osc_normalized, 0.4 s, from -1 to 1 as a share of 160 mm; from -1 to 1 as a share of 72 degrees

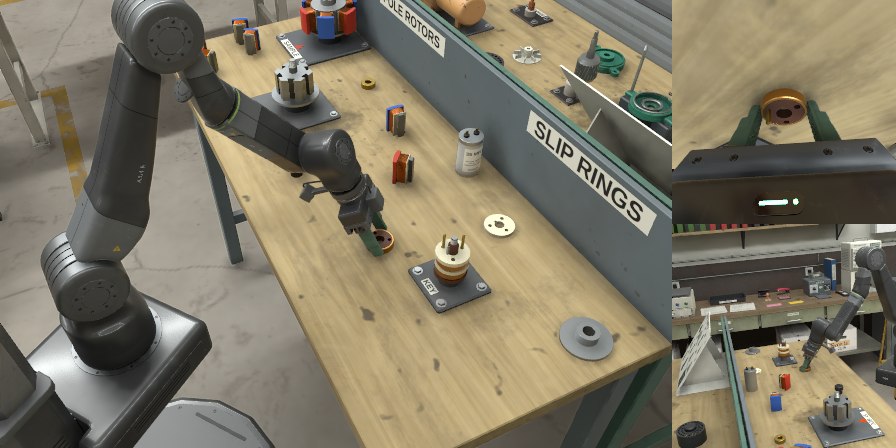R 450 -350 18, 13 -38 -92, 94 33 -1, 56. Camera -311 -716 903, 60 37 -71, 48 -88 -4

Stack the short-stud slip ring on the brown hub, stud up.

[-0.005, -0.050, 0.306, -0.005, -0.003, 0.021, 0.11]
